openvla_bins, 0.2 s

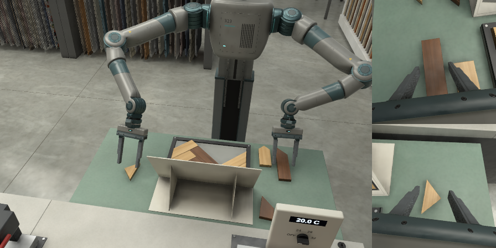R -258 173 1499, -15 98 15, -95 -19 24, 77. L 452 178 1551, -6 98 17, -99 -8 10, 76. Base. Camera 1953, 0 -79 -61

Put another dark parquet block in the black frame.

128 128 128 128 128 128 153 128 128 128 128 128 128 100 128 128 128
